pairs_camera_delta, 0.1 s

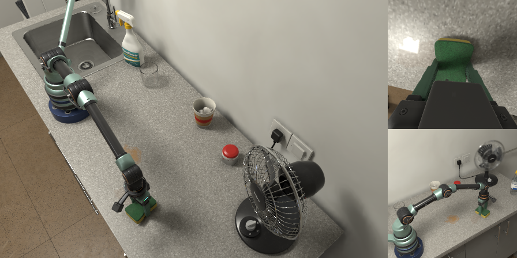R -181 267 1129, -2 59 80, 76 53 -37, 52. Camera 1081, 1 -61 -79

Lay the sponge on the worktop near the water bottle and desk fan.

position x=+0 y=+1 z=+0 rotation rx=-0.3 ry=-0.1 rz=+0.1 grip=-2
